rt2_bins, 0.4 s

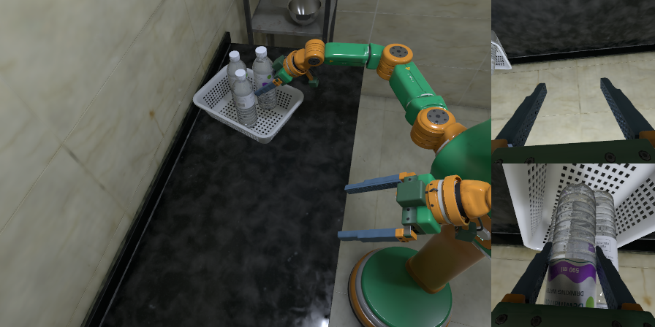R 238 -657 149, 43 -57 -70, 79 61 -1, 57. L 376 -101 359, 55 -57 -61, 71 70 0, 80. Camera 603 63 906, -19 -53 -83, -87 48 -11

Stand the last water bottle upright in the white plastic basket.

0 128 128 93 128 129 128 112 128 128 128 128 128 128 0
